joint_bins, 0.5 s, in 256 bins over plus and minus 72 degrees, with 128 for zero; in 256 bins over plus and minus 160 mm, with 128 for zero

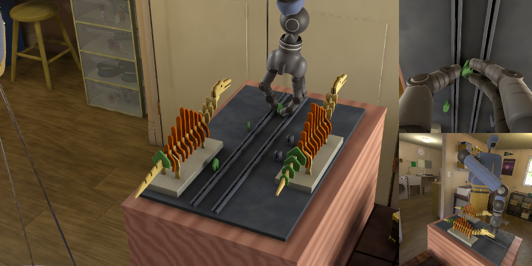R joints 94 18 -126 73 -56 20 -169, 882 -118 43, -10 9 -99, 71 -69 -13, 12, tips 0 -18 177, 15 16 178, -15 17 178. Torso joints 839. Base. Camera 284 -1552 927, 20 82 -53, 96 -27 -5

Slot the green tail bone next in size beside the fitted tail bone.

128 128 127 129 128 125 129 0 128 133 126 128 124 127 128 123 127 128 128 128 128
